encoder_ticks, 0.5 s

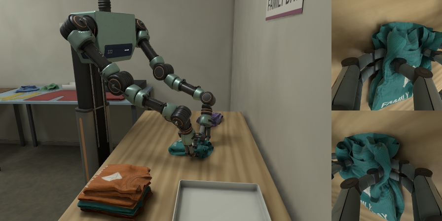R joints 36 -7 35 24 -67 83, 586 -58 28, 6 47 -88, 4 -88 -47, 2, tips 0 -9 143, 12 10 145, -12 10 145. L joints 35 -7 36 23 -67 85, 585 57 27, 7 -46 -88, -2 -89 46, 2, tips 0 9 143, 12 -10 145, -12 -9 145. Torso joints 856. Base. Camera 1032 -1108 565, -47 83 -28, 87 49 -3
2456,1972,2451,2324,1281,2998,2,0,-9,143,12,10,145,-12,10,145,2448,1967,2461,2313,1284,3015,2,0,9,143,12,-10,145,-12,-9,145,856,0,0,2048

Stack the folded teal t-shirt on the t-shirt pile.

2404,1983,2601,2349,1169,3033,0,0,9,133,12,-4,139,-12,-6,138,2395,1979,2613,2342,1171,3046,0,0,-11,132,12,6,138,-12,6,138,856,0,0,2048
